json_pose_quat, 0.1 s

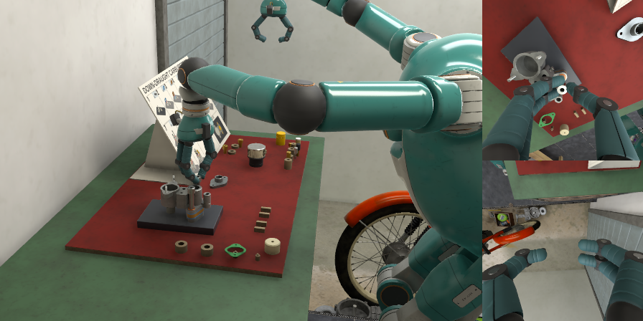R 540 -526 297, 1 0 -100, 100 1 1, 42, tips 0 -30 129, 12 29 130, -12 29 130. L 604 212 117, 0 0 -100, -59 -81 0, 5, tips 0 13 145, 12 -5 146, -12 -12 147. Base. Camera 303 1259 610, 17 -91 -39, -98 -19 2
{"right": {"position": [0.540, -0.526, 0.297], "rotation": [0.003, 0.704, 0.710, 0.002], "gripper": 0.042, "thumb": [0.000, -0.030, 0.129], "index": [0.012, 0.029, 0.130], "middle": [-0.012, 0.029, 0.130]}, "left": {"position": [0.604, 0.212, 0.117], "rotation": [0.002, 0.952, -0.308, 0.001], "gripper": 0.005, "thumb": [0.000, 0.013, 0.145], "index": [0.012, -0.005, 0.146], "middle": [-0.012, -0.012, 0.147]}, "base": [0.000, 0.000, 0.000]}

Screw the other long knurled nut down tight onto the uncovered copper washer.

{"left": {"rotation": [0.002, 0.924, -0.383, 0.001], "gripper": 0.000, "thumb": [0.000, -0.007, 0.135], "index": [0.012, 0.006, 0.139], "middle": [-0.012, 0.006, 0.139]}}
